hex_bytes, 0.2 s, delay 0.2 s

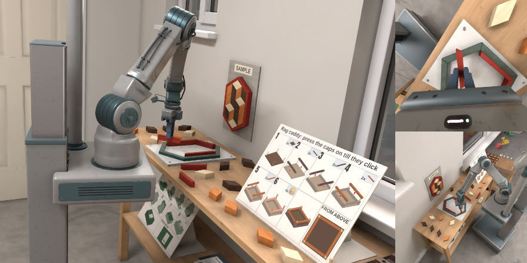R -77 499 1686, -1 100 1, 32 -1 95, 13. Base. Camera 585, 2 27 96, 100 -9 0

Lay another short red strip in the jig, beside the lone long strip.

7447748737FA7F58DAF05800800800
